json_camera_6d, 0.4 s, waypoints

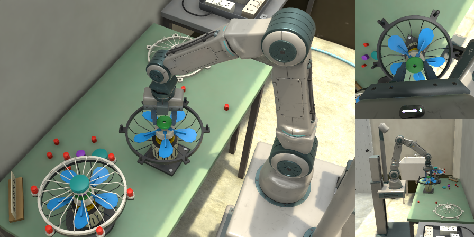R -41 6 1305, 0 63 77, 100 4 -3, 46. Base. Camera 1199, 0 -64 -77
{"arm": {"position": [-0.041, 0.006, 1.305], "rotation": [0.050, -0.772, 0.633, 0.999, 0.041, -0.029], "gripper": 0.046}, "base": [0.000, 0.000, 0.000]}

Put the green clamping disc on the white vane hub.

{"arm": {"position": [-0.041, 0.018, 1.318], "rotation": [0.050, -0.773, 0.633, 0.999, 0.041, -0.029], "gripper": 0.036}, "base": [0.000, 0.000, 0.000]}
